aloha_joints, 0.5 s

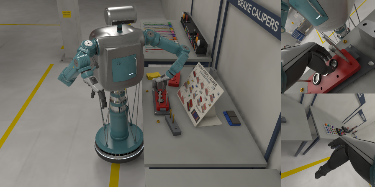R joints 73 47 -23 85 58 -96 4, 584 -387 317, 0 0 -100, 98 18 0, 96, tips 15 -12 123, 21 106 124, 4 106 125. L joints 52 57 -59 117 100 -78 -71, 332 193 82, 0 0 -100, 50 86 0, 29, tips 15 -25 125, 24 -69 126, 6 -69 126. Torso joints 300. Base. Camera 1670 -779 1074, -73 44 -53, 51 86 1
[0.915, 1.002, -1.035, 2.039, 1.752, -1.366, -1.237, 0.30, 0.015, -0.025, 0.125, 0.024, -0.069, 0.126, 0.006, -0.069, 0.126, 1.269, 0.822, -0.405, 1.479, 1.009, -1.679, 0.074, 1.00, 0.015, -0.012, 0.123, 0.021, 0.106, 0.124, 0.004, 0.106, 0.125, 0.300, 0.000, 0.000, 0.000]

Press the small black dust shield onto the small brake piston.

[0.905, 0.996, -1.040, 2.026, 1.742, -1.360, -1.249, 0.19, 0.015, -0.031, 0.124, 0.024, -0.062, 0.125, 0.006, -0.064, 0.125, 1.269, 0.822, -0.405, 1.479, 1.009, -1.679, 0.074, 1.00, 0.015, -0.012, 0.123, 0.021, 0.106, 0.124, 0.004, 0.106, 0.125, 0.299, 0.000, 0.000, 0.000]
